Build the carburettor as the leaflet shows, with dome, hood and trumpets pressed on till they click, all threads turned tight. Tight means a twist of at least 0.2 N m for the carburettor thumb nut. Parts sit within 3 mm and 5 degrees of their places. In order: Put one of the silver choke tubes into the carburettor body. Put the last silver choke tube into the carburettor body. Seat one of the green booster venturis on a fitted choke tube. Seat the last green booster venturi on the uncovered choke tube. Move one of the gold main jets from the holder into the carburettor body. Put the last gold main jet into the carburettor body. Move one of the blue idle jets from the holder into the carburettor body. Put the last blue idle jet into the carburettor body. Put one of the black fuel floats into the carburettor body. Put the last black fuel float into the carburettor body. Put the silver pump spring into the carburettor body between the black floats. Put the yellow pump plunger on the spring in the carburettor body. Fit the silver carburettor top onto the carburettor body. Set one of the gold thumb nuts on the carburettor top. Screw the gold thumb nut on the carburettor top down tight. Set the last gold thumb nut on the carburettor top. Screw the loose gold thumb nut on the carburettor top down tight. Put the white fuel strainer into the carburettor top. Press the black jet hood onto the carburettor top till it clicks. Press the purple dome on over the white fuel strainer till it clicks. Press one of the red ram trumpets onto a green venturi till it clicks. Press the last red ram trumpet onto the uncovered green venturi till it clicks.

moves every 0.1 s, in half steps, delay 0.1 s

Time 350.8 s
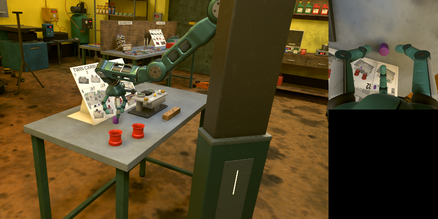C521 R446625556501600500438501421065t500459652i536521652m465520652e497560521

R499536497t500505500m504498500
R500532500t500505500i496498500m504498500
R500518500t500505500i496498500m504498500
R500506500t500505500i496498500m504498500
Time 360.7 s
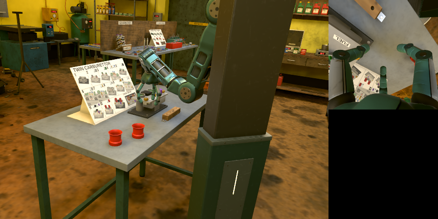C521 R487609563500600501473501404074t500455653i539523652m461523652e534579514

R475526393498474499500
R473526392498474499500
R475524395497474501500
R476524402497476501500
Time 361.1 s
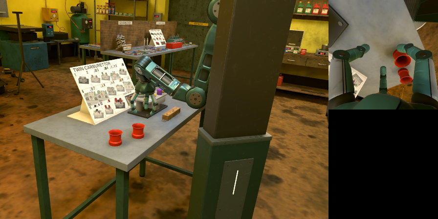C521 R481615537501600501494501400074t500455653i539523652m461523652e541581505

R481518423497482501500
R488514446498488499500
R493506474
R496502492
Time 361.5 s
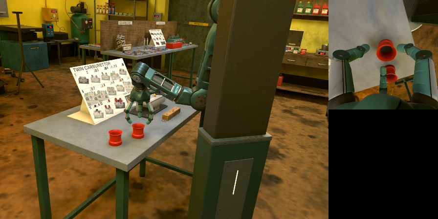C521 R478619523500600501505501400074t500455653i539523652m461523652e542582503

R498500499499498502500
hold
hold
hold
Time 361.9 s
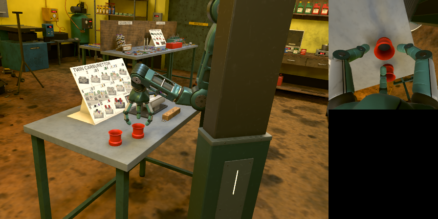C521 R478619522500600500507500400074t500455653i539523652m461523652e542582503

hold
R502514501
R503530499
R503542497
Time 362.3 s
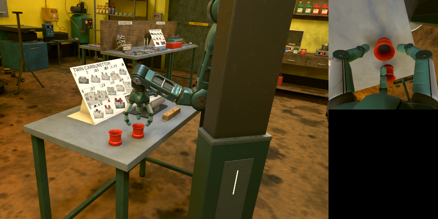C521 R478621522500600500507500400074t500455653i539523652m461523652e542582503

R501542498
R500528500
R500510500
hold
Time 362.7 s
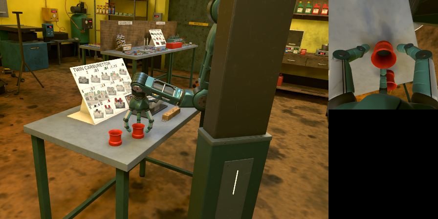C521 R478628522500600500507500400074t500455653i539523652m461523652e544582503

hold
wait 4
R500512500t500505500i496498500m504498500
R500524500
R501520498t500505500i496498500m504498500
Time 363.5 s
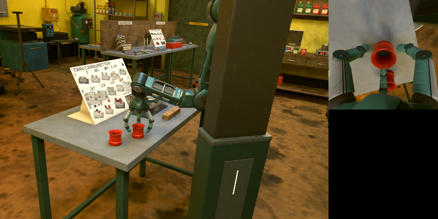C521 R478629522500600500507500400072t500456653i539522652m461522652e544582503

R500508500t500505500i496498500m504498500
Rt500505500i496498500m504498500
Rt500505500i496498500m504498500
Rt500505500i496498500m504498500
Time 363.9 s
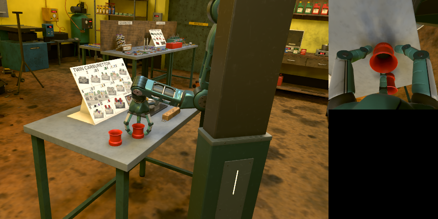C521 R478631522500600500507500400060t500463653i534520652m466519652e545582503

Rt500505500i496498500m504498500
Rt500505500i496498500m504498500
Rt500505500i496498500m504498500
R500498500t500501500i496498500m500500501
